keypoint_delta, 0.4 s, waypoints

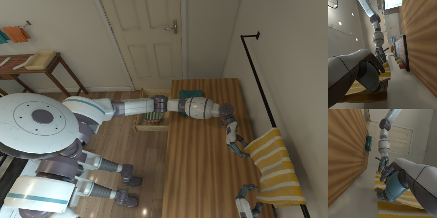R 335 894 107, 76 33 56, -49 -27 83, 32, tips 22 33 153, 30 85 154, 6 84 154. L 354 894 318, 67 32 -67, 62 26 74, 31, tips 22 -32 153, 30 -83 155, 6 -84 154. Base. Camera 1886, -10 81 58, 99 12 0

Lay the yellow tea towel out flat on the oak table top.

R505502493493497510505503489t500506500i500495500m500493500 L506503507491496489508502509t500493500i500508500m500508500 B500500500
